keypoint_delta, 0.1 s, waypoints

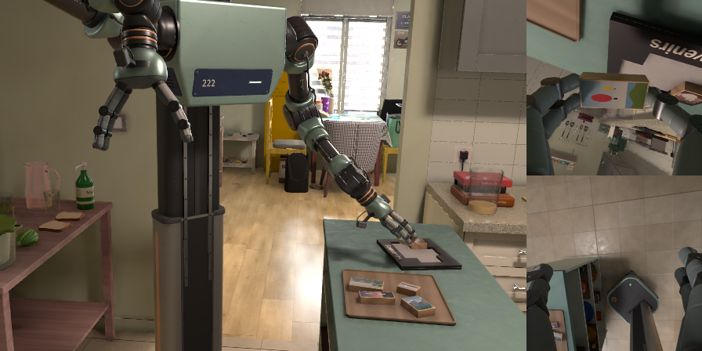R -197 146 877, 9 94 -32, -99 13 11, 126, tips 0 -75 146, 12 74 147, -12 74 147. L 429 521 1488, 71 70 -7, -15 25 96, 65, tips 0 41 145, 12 -42 146, -12 -42 146. Base. Camera 619, 1 23 97, 100 -3 0

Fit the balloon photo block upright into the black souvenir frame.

R501500500 L521498514482511490505503530t500488498i500510499m500510499 B500500500
